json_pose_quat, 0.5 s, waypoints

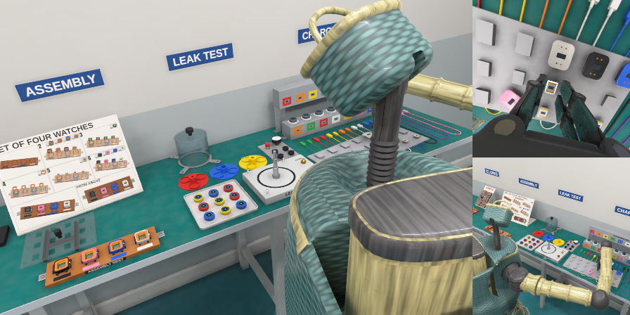R 734 -404 827, 1 -1 -100, 34 -94 1, 27. Base. Camera -405 279 1459, 87 -7 -49, -14 -98 -11
{"arm": {"position": [0.734, -0.404, 0.827], "rotation": [0.003, 0.985, 0.171, 0.003], "gripper": 0.027}, "base": [0.000, 0.000, 0.000]}

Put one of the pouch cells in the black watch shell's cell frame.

{"arm": {"position": [0.735, -0.402, 0.814], "rotation": [0.004, 0.985, 0.170, 0.004]}}
